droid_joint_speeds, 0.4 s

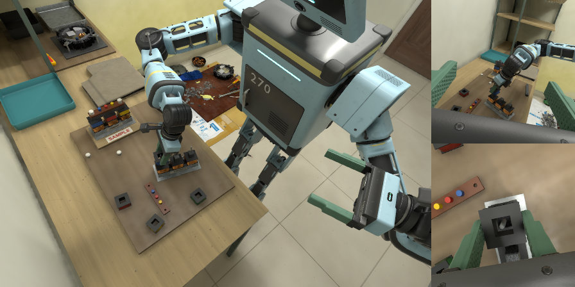R joints 87 30 -93 107 -122 86 96, 467 -123 943, 31 -9 -95, -30 -95 -1, 46. L joints 27 51 30 120 -52 77 -29, 343 313 1306, 33 -94 -7, -94 -33 -1, 110. Torso joints 507. Base. Camera 683 326 1709, -44 -40 -81, -76 64 10

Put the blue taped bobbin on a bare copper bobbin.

[-0.04, -0.01, -0.02, -0.02, -0.04, -0.03, 0.00, 0.68, 0.00, 0.00, 0.00, 0.00, 0.00, 0.00, 0.00, 0.00, 0.000, 0.000, 0.000, 0.000]
